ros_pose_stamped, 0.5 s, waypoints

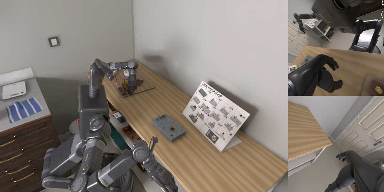R 300 -603 183, 0 0 -100, 70 -72 0, 96, tips 15 -12 123, 21 106 124, 4 106 125, -13 107 122, -28 104 102. L 350 284 96, 1 0 -100, 35 93 0, 38, tips 15 -20 124, 24 -73 125, 6 -73 125, -10 -40 66, -22 -39 59. Base. Camera 90 -1040 1033, 22 78 -59, 96 -28 -1
right_pose: {position: {x: 0.2996, y: -0.6030, z: 0.1826}, orientation: {x: 0.926, y: 0.377, z: 0.001, w: 0.000}}
right_gripper: {position: 0.0960}
right_thumb: {thumb_x: 0.0150, thumb_y: -0.0120, thumb_z: 0.1231}
right_index: {index_x: 0.0211, index_y: 0.1057, index_z: 0.1242}
right_middle: {middle_x: 0.0040, middle_y: 0.1063, middle_z: 0.1253}
right_ring: {ring_x: -0.0125, ring_y: 0.1067, ring_z: 0.1216}
right_little: {little_x: -0.0281, little_y: 0.1044, little_z: 0.1022}
left_pose: {position: {x: 0.3504, y: 0.2838, z: 0.0961}, orientation: {x: 0.180, y: 0.984, z: 0.000, w: 0.004}}
left_gripper: {position: 0.0379}
left_thumb: {thumb_x: 0.0148, thumb_y: -0.0204, thumb_z: 0.1244}
left_index: {index_x: 0.0236, index_y: -0.0733, index_z: 0.1254}
left_middle: {middle_x: 0.0062, middle_y: -0.0734, middle_z: 0.1254}
left_ring: {ring_x: -0.0097, ring_y: -0.0401, ring_z: 0.0661}
left_little: {little_x: -0.0216, little_y: -0.0391, little_z: 0.0591}
base: {forward: 0.0000, left: 0.0000, turn_left: 0.000}

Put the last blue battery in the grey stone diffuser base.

right_pose: {position: {x: 0.2986, y: -0.6025, z: 0.1833}, orientation: {x: 0.926, y: 0.377, z: 0.001, w: 0.000}}
right_thumb: {thumb_x: 0.0149, thumb_y: -0.0120, thumb_z: 0.1231}
left_pose: {position: {x: 0.3040, y: 0.3809, z: 0.0886}, orientation: {x: 0.158, y: 0.988, z: -0.001, w: 0.002}}
left_thumb: {thumb_x: 0.0146, thumb_y: -0.0205, thumb_z: 0.1244}
left_index: {index_x: 0.0235, index_y: -0.0729, index_z: 0.1256}
left_middle: {middle_x: 0.0061, middle_y: -0.0732, middle_z: 0.1254}
left_ring: {ring_x: -0.0097, ring_y: -0.0403, ring_z: 0.0655}
left_little: {little_x: -0.0214, little_y: -0.0391, little_z: 0.0592}
base: {forward: 0.0000, left: 0.0002, turn_left: 0.000}
